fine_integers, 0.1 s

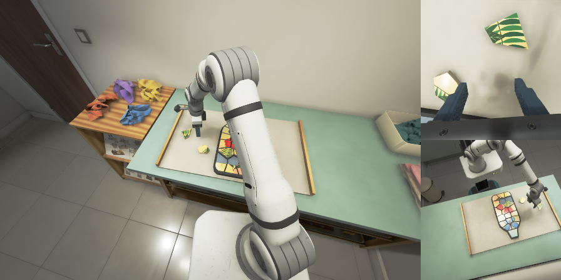R 578 273 85, 0 -1 -100, 98 17 0, 65. Base. Camera -1 156 739, 62 5 -79, 9 -100 0
57843,27279,8472,20176,24052,-75,6517,0,0,0

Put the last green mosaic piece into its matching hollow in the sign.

58847,32080,7543,17584,26077,23,6517,2,1,0
